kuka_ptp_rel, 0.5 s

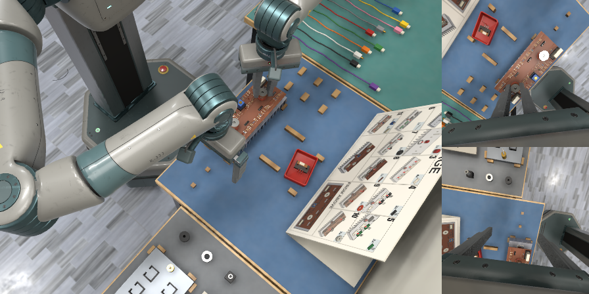R joints 89 39 -82 113 92 -97 -17, 551 -175 118, 0 0 -100, -100 -1 0, 128. L joints 87 24 -83 113 89 -96 -134, 521 52 95, 0 0 -100, -67 -75 0, 23. Torso joints 625. Base. Camera 767 -409 920, -25 31 -92, 76 65 0

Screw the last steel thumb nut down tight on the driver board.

R: PTP_REL {A1 0.58, A2 -0.07, A3 0.32, A4 -0.14, A5 0.67, A6 -0.47, A7 0.02}
R: GRIP(128.0)
L: PTP_REL {A1 1.29, A2 0.00, A3 -0.55, A4 -0.14, A5 1.14, A6 0.42, A7 -22.79}
L: GRIP(38.4)
SET_torso({t1 -6.8})
